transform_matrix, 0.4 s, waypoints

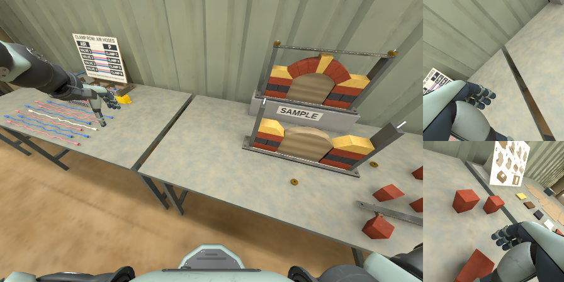R 316 -842 98, 24 1 -97, 4 -100 0, 74, tips 12 -4 105, 18 83 106, 3 83 106, -11 83 102. L 493 319 332, 0 1 -100, -100 1 0, 74, tips 13 4 105, 18 -83 106, 3 -83 106, -10 -83 102. Base. Head 0 48. Camera 132 -2 606, 67 0 -74, 0 -100 0
right matrix: 0.970 0.041 0.240 0.316 0.040 -0.999 0.011 -0.842 0.240 -0.002 -0.971 0.098; gripper: 0.074; thumb: 0.012 -0.004 0.105; index: 0.018 0.083 0.106; middle: 0.003 0.083 0.106; ring: -0.011 0.083 0.102
left matrix: -0.010 -1.000 -0.003 0.493 -1.000 0.010 0.006 0.319 -0.006 0.003 -1.000 0.332; gripper: 0.074; thumb: 0.013 0.004 0.105; index: 0.018 -0.083 0.106; middle: 0.003 -0.083 0.106; ring: -0.010 -0.083 0.102
base: 0.000 0.000 0.000
head: -0.001 0.837

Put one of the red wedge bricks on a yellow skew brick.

right matrix: 0.970 0.041 0.240 0.316 0.040 -0.999 0.011 -0.841 0.240 -0.001 -0.971 0.094; gripper: 0.072; thumb: 0.012 -0.003 0.105; index: 0.018 0.081 0.106; middle: 0.003 0.081 0.106; ring: -0.011 0.081 0.102
left matrix: -0.010 -1.000 -0.004 0.493 -1.000 0.010 0.004 0.320 -0.004 0.004 -1.000 0.332; index: 0.018 -0.084 0.106; middle: 0.003 -0.082 0.106
base: 0.000 0.000 -0.001
